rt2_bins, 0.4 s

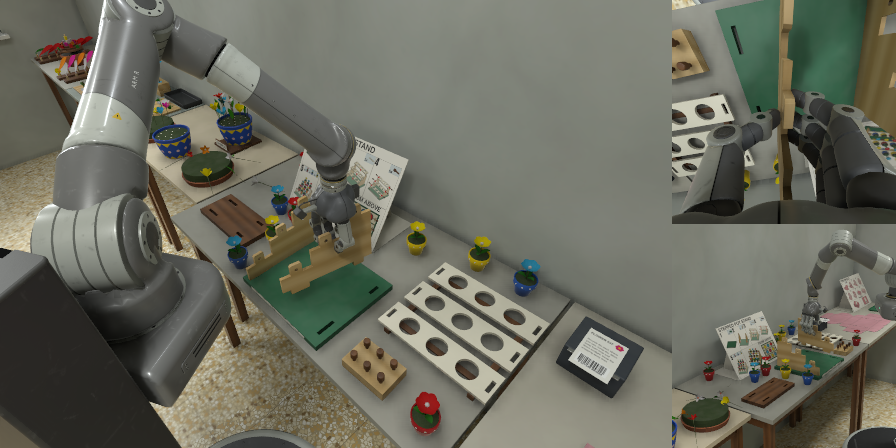R 503 -145 186, 3 4 -100, 67 74 5, 4, tips 0 -15 175, 30 12 177, 0 12 177, -30 12 177. Base. Camera -200 -419 856, 72 28 -63, 31 -95 -6

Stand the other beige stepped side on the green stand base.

0 104 88 98 128 127 163 255 128 128 128 128 128 128 128 128 128 128 128 128 128 128 128
